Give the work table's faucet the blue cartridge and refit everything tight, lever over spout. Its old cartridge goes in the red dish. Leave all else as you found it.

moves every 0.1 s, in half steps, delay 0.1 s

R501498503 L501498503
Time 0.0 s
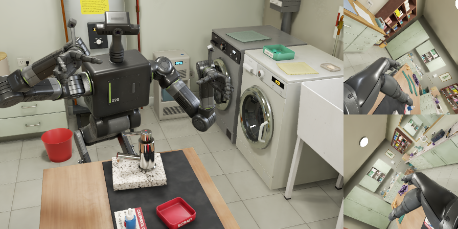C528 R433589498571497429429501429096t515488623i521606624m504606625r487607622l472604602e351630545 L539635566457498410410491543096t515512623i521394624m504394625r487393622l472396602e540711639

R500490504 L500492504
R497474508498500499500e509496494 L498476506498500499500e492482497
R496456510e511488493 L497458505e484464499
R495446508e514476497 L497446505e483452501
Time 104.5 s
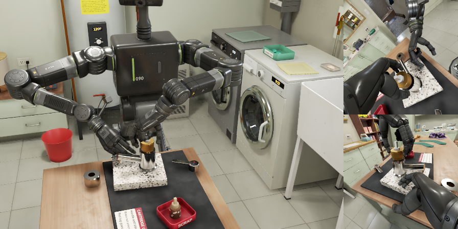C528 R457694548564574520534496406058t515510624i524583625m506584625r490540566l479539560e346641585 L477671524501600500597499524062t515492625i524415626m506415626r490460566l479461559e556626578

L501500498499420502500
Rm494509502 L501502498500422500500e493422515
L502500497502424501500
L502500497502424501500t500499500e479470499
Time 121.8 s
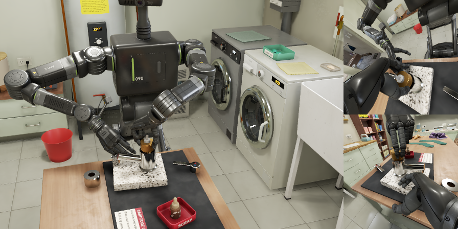C528 R457694548564574520534496406058t515510624i524583625m506584625r490540566l479539560e346641585 L476672523499600500576501435041t520483624i523426626m506428626r490457556l478458551e527628572

L506508502498524499500
hold
Lt490466489i499518495
hold
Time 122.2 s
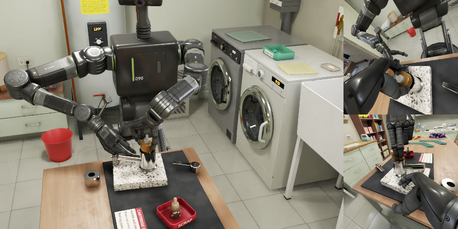C528 R457694548564574520534496406059t515510624i524583625m506584625r490540566l479539560e346641585 L476672524499600500570500429041t520483624i522426625m506428625r490457556l478458551e523628572

L506508499501500498500t496475494i500514497m500512496
L506508499501490498500t496491499i500505500m500504499
L507506500501480498500t500501500i500499500m500499500
L507506500500484500500t500501500
Lt501501500i500498500m501499500
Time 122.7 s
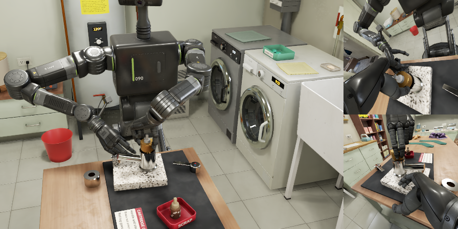C528 R457694548564574520534496406059t515510624i524583625m506584625r490540566l479539560e346641585 L476672524500600500576500435044t519484624i523425626m505426626r490457556l478458551e527628572

Lt501502500i500498500m501498500
Lt500505500i500495500m500494500r500501501l500501501
Lt497508500i500491500m500489500r500501502l500500503
Rm495506503 Lt496505500i501494500r500502506l500501504
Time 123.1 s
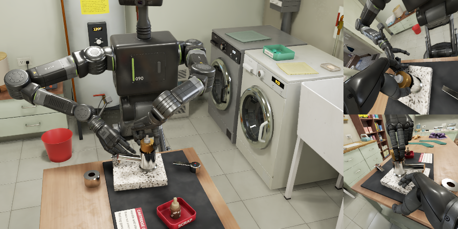C528 R457694548564574520534496406059t515510624i524583625m506584625r490540566l479539560e346641585 L477673524500600500577500437050t520487624i523422625m506422626r490457556l478459551e529629572

Li501497500m501496500r500501504l501503504
Lt498500500r500503504l501502503
L501502498m500501500r500502503l501501504
Lr500501503
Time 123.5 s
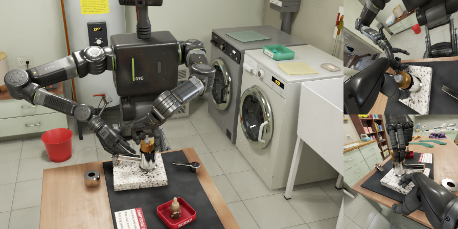C528 R457694548564574520534496406058t515510624i524583625m506584625r490540566l479539560e346641585 L477673524500600500577500437062t516492624i524416626m507414626r490460562l479461557e529629572

hold
Lr500500502
Lr500499501
Lr500499501
R500514500 L501492498
R500500500m494506502 L501478498
